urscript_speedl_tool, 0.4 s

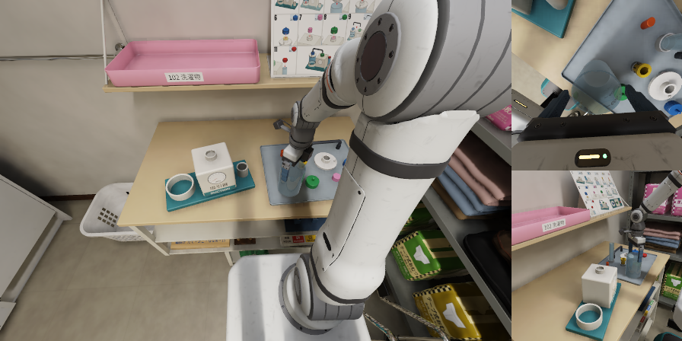R 134 540 443, 0 100 1, 62 0 78, 106. Camera 1443, 0 78 62, 100 0 0

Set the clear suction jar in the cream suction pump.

speedl(in_tool([-0.001, 0.000, 0.026, 0.00, 0.00, -0.01]), a=5)
rq_move(26)
